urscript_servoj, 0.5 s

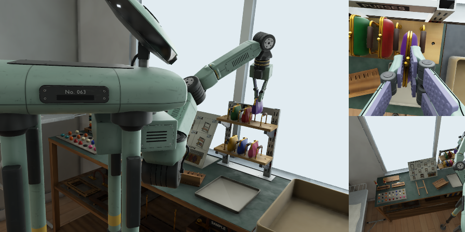R joints -59 122 67 57 87 113 -40, 755 267 1192, 21 21 -95, 59 -80 -4, 8. Torso joints 597. Base. Camera -20 -711 1354, 35 91 -23, 94 -35 6
servoj([-1.0234, 2.1218, 1.1728, 1.0029, 1.5192, 1.9750, -0.6906])
rq_move(237)
set_torso([0.597])
set_base([0.000, 0.000, 0.0000])

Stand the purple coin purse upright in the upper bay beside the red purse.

servoj([-1.0145, 2.0667, 1.2145, 1.0146, 1.5551, 1.9098, -0.6924])
rq_move(240)
set_base([0.000, 0.000, 0.0003])
